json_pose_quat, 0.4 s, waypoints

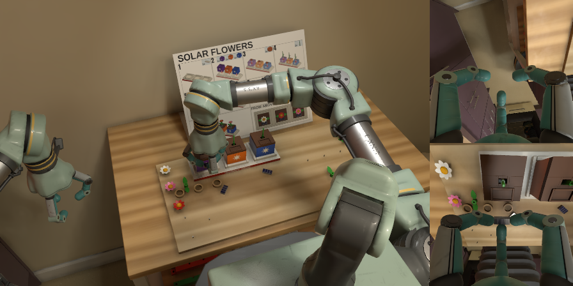R 496 29 92, -1 0 -100, -50 -87 1, 19, tips 0 -22 133, 21 12 132, -5 3 132. L 447 387 146, 0 -1 -100, 30 -95 1, 42, tips 0 29 133, 25 -14 133, -25 -14 133. Base. Camera -115 177 847, 66 -18 -73, -29 -96 -3
{"right": {"position": [0.496, 0.029, 0.092], "rotation": [0.003, 0.966, -0.260, -0.003], "gripper": 0.019, "thumb": [0.000, -0.022, 0.133], "index": [0.021, 0.012, 0.132], "middle": [-0.005, 0.003, 0.132]}, "left": {"position": [0.447, 0.387, 0.146], "rotation": [0.003, 0.988, 0.154, 0.000], "gripper": 0.042, "thumb": [0.000, 0.029, 0.133], "index": [0.025, -0.014, 0.133], "middle": [-0.025, -0.014, 0.133]}, "base": [0.000, 0.000, 0.000]}

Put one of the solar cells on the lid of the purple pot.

{"right": {"position": [0.539, 0.028, 0.102], "rotation": [0.004, 0.963, -0.271, 0.001], "gripper": 0.004, "thumb": [0.000, -0.018, 0.131], "index": [0.016, 0.008, 0.129], "middle": [-0.002, 0.002, 0.130]}, "left": {"index": [0.026, -0.015, 0.133], "middle": [-0.026, -0.015, 0.133]}}
